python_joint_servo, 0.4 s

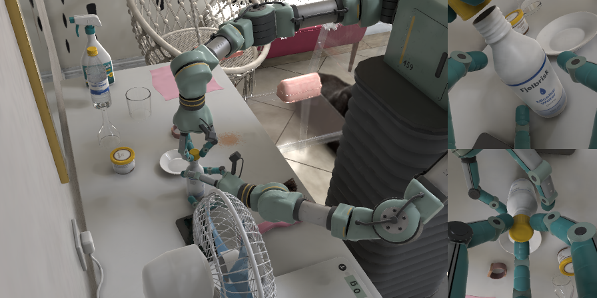R joints 82 16 -81 58 -136 111 -154, 631 -129 156, 0 0 -100, 93 -35 0, 22, tips 0 -19 146, 16 9 146, -17 9 146. L joints 44 11 -71 65 -141 1 -84, 635 -119 61, 61 -76 -22, -78 -63 0, 81, tips 0 49 147, 42 -24 146, -42 -24 146. Torso joints 379. Camera 872 705 917, -27 -71 -65, -94 35 2
right.servo_j([1.425, 0.281, -1.418, 1.012, -2.377, 1.932, -2.687])
right.gripper.move(0.022)
right.move_thumb(0.000, -0.019, 0.146)
right.move_index(0.016, 0.009, 0.146)
right.move_middle(-0.017, 0.009, 0.146)
left.servo_j([0.776, 0.189, -1.235, 1.142, -2.453, 0.020, -1.467])
left.gripper.move(0.081)
left.move_thumb(0.000, 0.049, 0.147)
left.move_index(0.042, -0.024, 0.146)
left.move_middle(-0.042, -0.024, 0.146)
torso.move(0.379)

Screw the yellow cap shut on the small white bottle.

right.servo_j([1.408, 0.279, -1.418, 1.006, -2.378, 1.911, -2.681])
right.gripper.move(0.007)
right.move_thumb(0.000, -0.007, 0.141)
right.move_index(0.004, 0.000, 0.140)
right.move_middle(-0.006, 0.000, 0.140)
left.move_thumb(0.000, 0.049, 0.146)
